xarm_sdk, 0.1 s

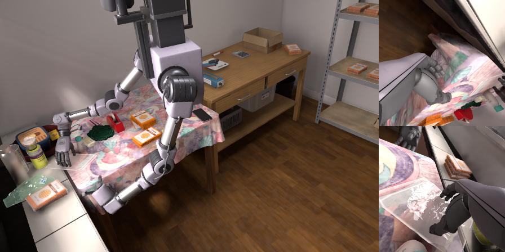R 575 -308 17, 0 1 -100, 38 93 1, 77, tips 15 1 124, 25 93 126, 5 93 125, -15 93 122, -38 92 108. L 435 -60 0, -4 -100 0, 0 0 100, 49, tips 15 -15 124, 23 -79 126, 5 -78 125, -14 -80 122, -35 -79 109. Base. Camera 307 1144 1064, -24 -78 -57, -93 35 -9
right.set_servo_cartesian([574.7, -307.6, 17.0, 179.3, -0.3, 157.8])
right.set_gripper_position(684)
right.move_thumb(15.0, 0.7, 124.1)
right.move_index(24.7, 92.6, 125.6)
right.move_middle(5.0, 93.3, 125.3)
right.move_ring(-14.9, 93.1, 121.7)
right.move_little(-37.6, 92.1, 107.9)
left.set_servo_cartesian([435.4, -59.6, 0.1, 89.8, 0.0, -2.5])
left.set_gripper_position(430)
left.move_thumb(15.3, -15.0, 124.4)
left.move_index(23.3, -78.6, 125.7)
left.move_middle(5.0, -78.5, 125.3)
left.move_ring(-13.7, -79.7, 121.7)
left.move_little(-34.8, -79.3, 109.5)
base.move(0.0, 0.0, 0.0)

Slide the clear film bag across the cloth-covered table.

right.set_servo_cartesian([574.4, -307.5, 10.3, 179.4, -0.2, 157.8])
right.move_thumb(15.1, 0.7, 124.1)
right.move_index(24.8, 92.6, 125.5)
right.move_middle(5.0, 93.1, 125.3)
right.move_ring(-15.2, 92.6, 121.8)
right.move_little(-37.2, 92.2, 108.4)
left.set_servo_cartesian([435.0, -60.5, 0.1, 89.8, 0.0, -2.5])
left.set_gripper_position(427)
left.move_thumb(15.3, -15.4, 124.3)
left.move_index(23.5, -78.7, 125.7)
left.move_middle(5.0, -78.4, 125.3)
left.move_ring(-14.0, -79.5, 121.7)
left.move_little(-34.8, -79.8, 109.5)
base.move(0.1, -0.1, 0.0)
